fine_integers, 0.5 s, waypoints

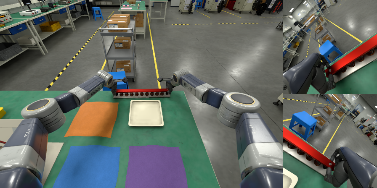R 758 -185 38, 0 0 -100, 100 4 0, 11, tips 17 30 107, 18 67 108, 6 45 63, -10 43 56, -22 41 51. L 750 180 38, 2 1 -100, -100 -4 -2, 12, tips 17 -28 107, 17 -64 108, 6 -45 63, -10 -43 56, -22 -42 51. Base. Head 0 43. Camera 119 0 611, 73 0 -68, 0 -100 0
75795,-18530,3795,21804,22615,95,1088,1727,3015,10657,1776,6680,10768,641,4526,6277,-994,4252,5609,-2156,4146,5094,75018,18041,3823,-22489,21628,-215,1181,1652,-2788,10686,1747,-6444,10822,614,-4492,6313,-1032,-4282,5625,-2186,-4153,5102,0,0,0,4,7495

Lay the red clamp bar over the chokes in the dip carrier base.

75798,-18534,2883,21810,22604,105,0,1927,4014,10157,1925,5703,10343,643,4452,6240,-1043,4205,5650,-2087,4062,5168,75058,18051,3057,-22484,21634,-213,0,1637,-3675,10272,1949,-5350,10297,616,-4469,6333,-1046,-4308,5617,-2143,-4154,5090,3,-1,0,23,7497
